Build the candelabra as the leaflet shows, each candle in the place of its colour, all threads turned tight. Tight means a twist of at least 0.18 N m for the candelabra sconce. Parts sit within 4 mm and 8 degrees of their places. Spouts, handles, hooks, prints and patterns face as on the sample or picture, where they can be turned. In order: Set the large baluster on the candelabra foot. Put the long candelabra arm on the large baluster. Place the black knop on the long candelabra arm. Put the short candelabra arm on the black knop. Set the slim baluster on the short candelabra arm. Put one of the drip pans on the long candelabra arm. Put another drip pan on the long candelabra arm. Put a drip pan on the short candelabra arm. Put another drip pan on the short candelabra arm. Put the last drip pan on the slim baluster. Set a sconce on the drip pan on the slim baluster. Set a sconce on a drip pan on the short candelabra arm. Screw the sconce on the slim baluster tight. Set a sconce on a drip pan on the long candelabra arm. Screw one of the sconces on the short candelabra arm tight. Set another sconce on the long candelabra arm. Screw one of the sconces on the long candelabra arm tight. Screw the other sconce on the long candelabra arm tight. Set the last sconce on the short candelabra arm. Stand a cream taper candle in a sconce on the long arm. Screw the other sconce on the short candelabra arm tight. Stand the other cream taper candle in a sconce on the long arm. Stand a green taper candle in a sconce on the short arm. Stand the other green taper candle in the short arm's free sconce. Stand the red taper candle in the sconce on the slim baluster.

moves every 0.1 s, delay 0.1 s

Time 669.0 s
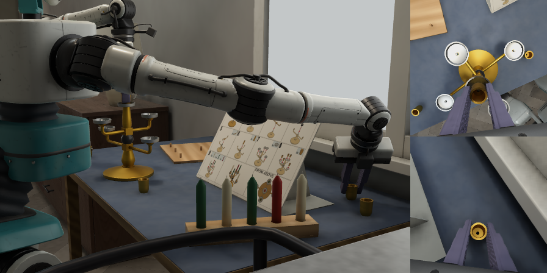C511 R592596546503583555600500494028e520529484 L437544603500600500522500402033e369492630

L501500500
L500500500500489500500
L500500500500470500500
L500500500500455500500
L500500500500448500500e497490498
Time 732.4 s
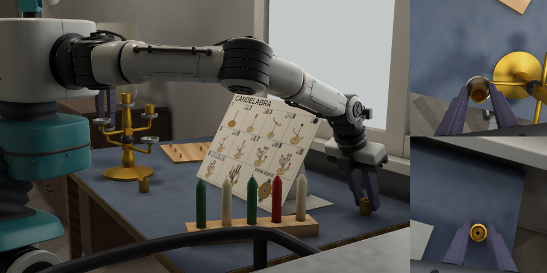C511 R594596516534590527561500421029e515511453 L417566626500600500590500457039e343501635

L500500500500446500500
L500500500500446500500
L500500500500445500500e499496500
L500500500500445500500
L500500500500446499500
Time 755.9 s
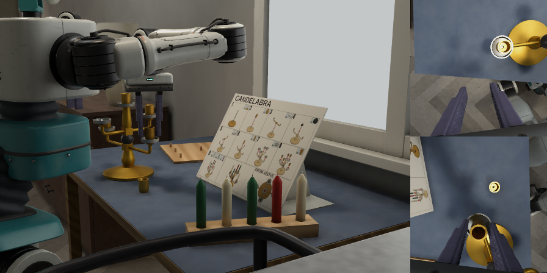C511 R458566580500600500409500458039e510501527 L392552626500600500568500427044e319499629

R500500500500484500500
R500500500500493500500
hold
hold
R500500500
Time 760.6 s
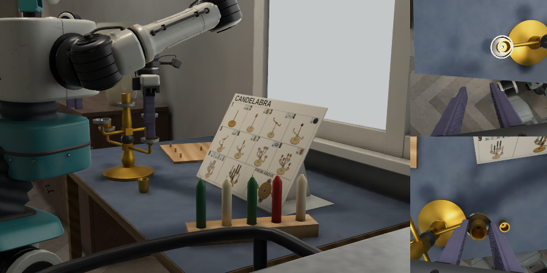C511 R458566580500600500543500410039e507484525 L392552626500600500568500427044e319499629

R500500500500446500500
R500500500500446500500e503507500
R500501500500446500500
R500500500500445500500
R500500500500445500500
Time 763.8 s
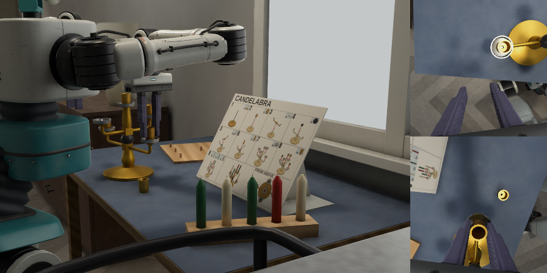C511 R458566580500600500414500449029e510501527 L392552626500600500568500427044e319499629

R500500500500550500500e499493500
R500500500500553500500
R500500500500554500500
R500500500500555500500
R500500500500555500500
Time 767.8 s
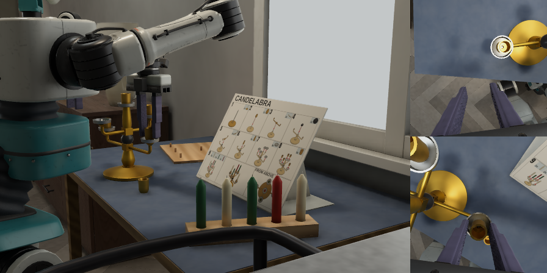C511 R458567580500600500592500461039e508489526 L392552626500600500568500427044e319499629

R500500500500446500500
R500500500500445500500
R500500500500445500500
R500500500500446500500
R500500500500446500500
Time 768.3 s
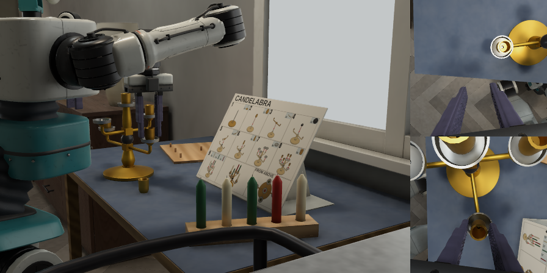C511 R458566580500600500580501560039e509493526 L392552626500600500568500427044e319499629

R500500500500446500500e501504500
R500500500500446500500
R500500500500445500500
R500501500500445500500
R500500501501446500500
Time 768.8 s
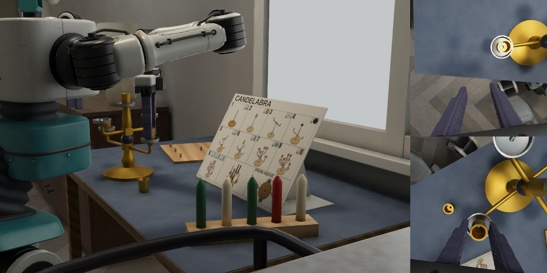C511 R458567580500600500488500599039e510497526 L392552626500600500568500427044e319499629

R500500500500446500500e500504501
R500500500500446500500
R500500500500446500500
R500500499500445499500
R500500500500445499500e500502501
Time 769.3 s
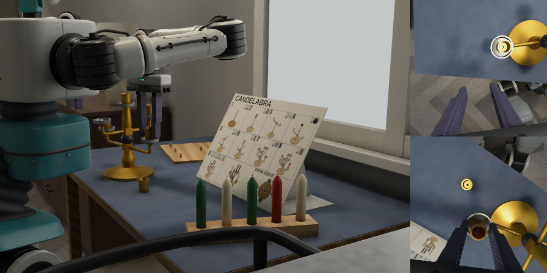C511 R458567580499600500409500541039e510500527 L392552626500600500568500427044e319499629

R500500500500446500500
R500500500500447500500
R500500500500454500500
R499500500500464500461
R500500500500478500500
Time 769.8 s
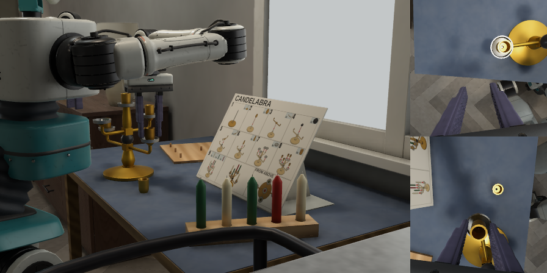C511 R458567580500600500414499449039e510502527 L392552626500600500568500427044e319499629

R500500500500490500500
R500500500500496500500
R500500500
hold
hold
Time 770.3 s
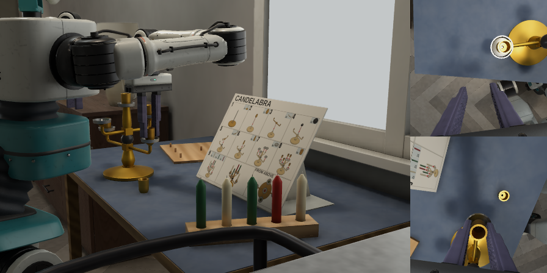C511 R458567580499600500423499436029e510502527 L392552626500600500568500427044e319499629

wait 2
R500500500500515500500e500495499
R500500500500531500500
R500500500500543500500
R500500500500550500500
R500500500500553500500
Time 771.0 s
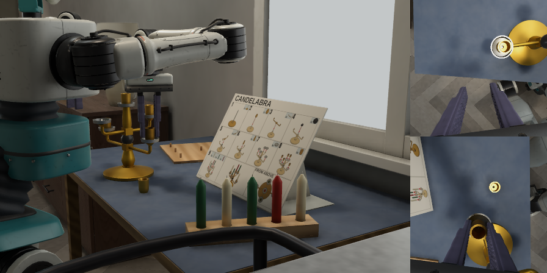C511 R458567580500600500400500492029e510500527 L392552626500600500568500427044e319499629

R500500500500554500500
R500500500500555500500e499491499
R500500500500555500500
R500500500500554500500
R500500500500554500500
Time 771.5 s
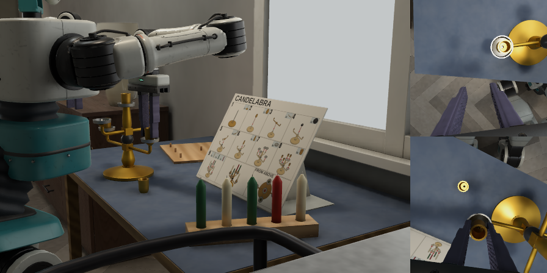C511 R458567580500600500443500582029e510497526 L392552626500600500568500427044e319499629

R500500500500555500500
R500500500500555501500
R500500500500554501500e499493499
R500500500500554500500
R500500500500555500500
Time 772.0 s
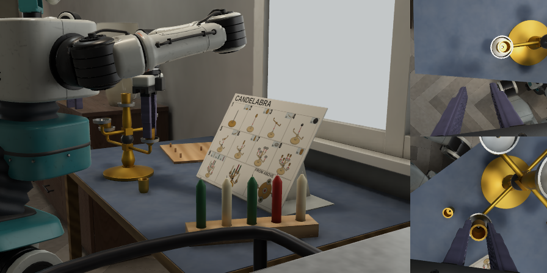C511 R458567580500600500542500591029e509494526 L392552626500600500568500427044e319499629

R500500500500555500500
R500500500500554500500e499493499
R500500500500554500500
R500500500500554500500e498491499
R500500500500555501500
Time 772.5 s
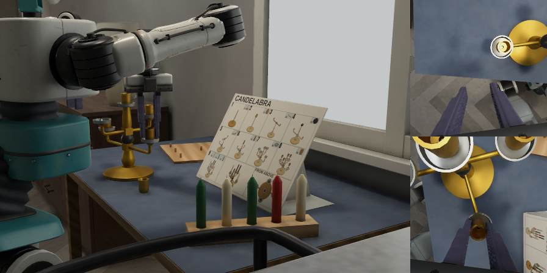C511 R458567580500600500600500510029e508490526 L392552626500600500568500427044e319499629

R500500500500555501500
R500500500500554500500
R500500500500554500500e497490499
R500500500500555500500
R500500500500555500500
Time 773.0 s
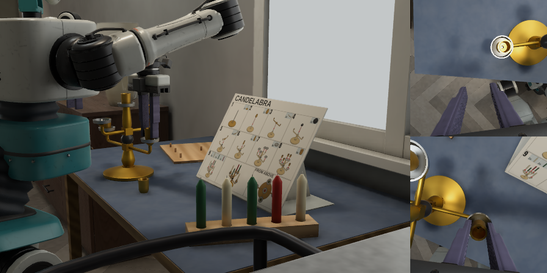C511 R458567580500600500558500419029e507486525 L392552626500600500568500427044e319499629

R500500500500554500500
R500500500500554500500
R500500500500553500500e495488500
R500500500500546500500
R500500500500536500510
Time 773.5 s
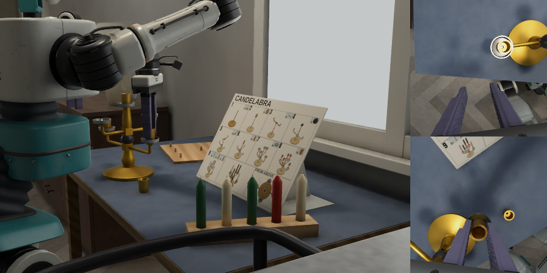C511 R458567580500600500464500407029e505480525 L392552626500600500568500427044e319499629

R500500500500523500500
hold
R500500500500490500500
R500500500500474500500
R500500500500460500500
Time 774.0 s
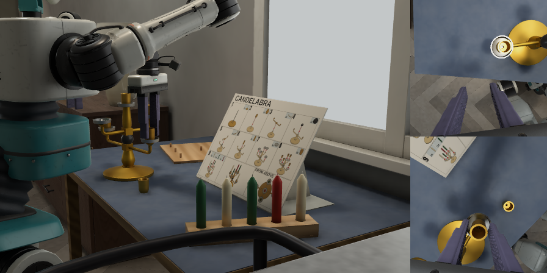C511 R458567580500600500463500407039e505481525 L392552626500600500568500427044e319499629

R500500500500450500500
R500501500500446500500
R500500500500446500500e503507500
R500500500500446500500
R500500500500445500500
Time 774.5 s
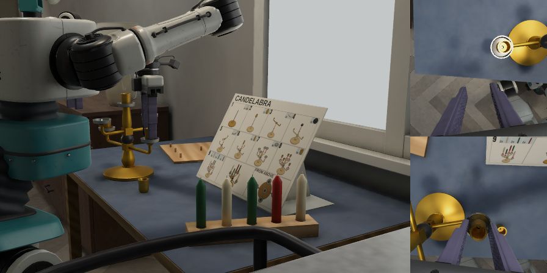C511 R458567580500600500558500419039e507486526 L392552626500600500568500427044e319499629

R500500500500445500500
R500500500501446500500
R500500500500446500500e502506500
R501500500500446500500
R500500501500446500500
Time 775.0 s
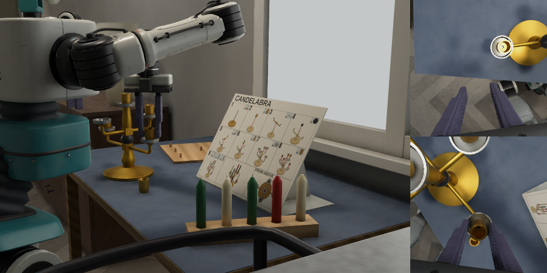C511 R458567580500600500600500509039e509490526 L392552626500600500568500427044e319499629

R500500500500446500500
R500500500500445500500
R500500500500445500500e501504500
R500500500500446500500
R500500500500446500500
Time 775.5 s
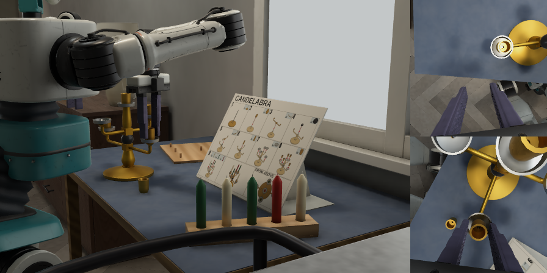C511 R458567580500600500542500591039e509494526 L392552626500600500568500427044e319499629

R500500500500446500500
R500500500500446500500
R500500500500445500500e501503500
R500501500500445500500
R500500500500446500500
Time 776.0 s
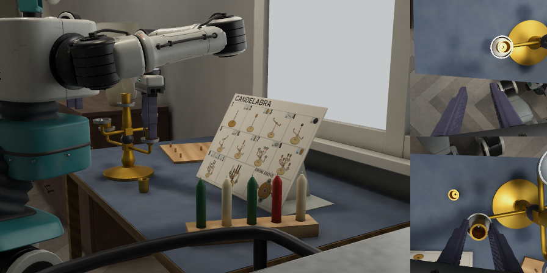C511 R458567581500600500442500582039e510497526 L392552626500600500568500427044e319499629

R500500500500446500500
R500500500500446500500
R500500500500447499500
R500500500500455499500e500499500
R499500500500466500461
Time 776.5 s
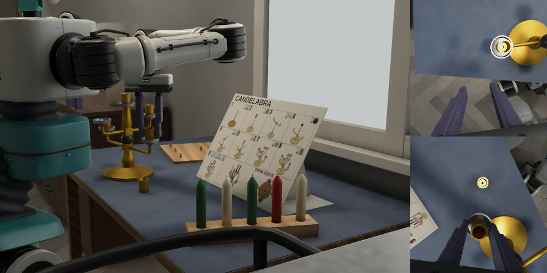C511 R458567580500600500400500498039e510500527 L392552626500600500568500427044e319499629

R500500500500479500500
R500500500500490500500
hold
hold
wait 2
R500500500500517500500
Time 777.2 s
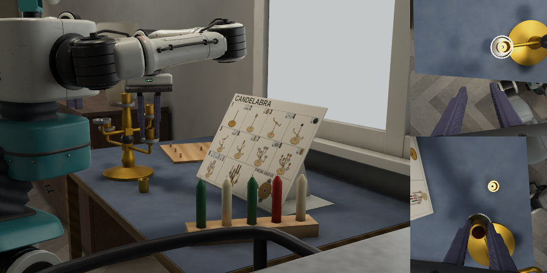C511 R458567580500600500403500478029e510500527 L392552626500600500568500427044e319499629

R500500500500535500500
R500500500500545500500
R500500500500551500500
R500500500500554500500
R500500500500554500500e500492498
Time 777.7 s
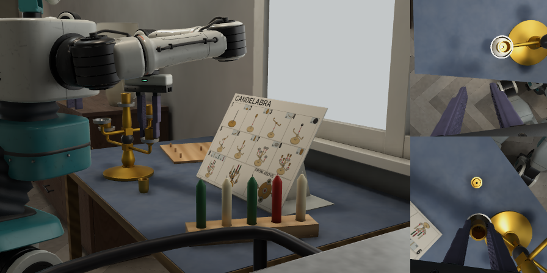C511 R458567580500600500414500550029e510499527 L392552626500600500568500427044e319499629

R500500500500554500500
R500500500500555500500
R500500500500555500500
R500500500500554500500
R500500500500554500500
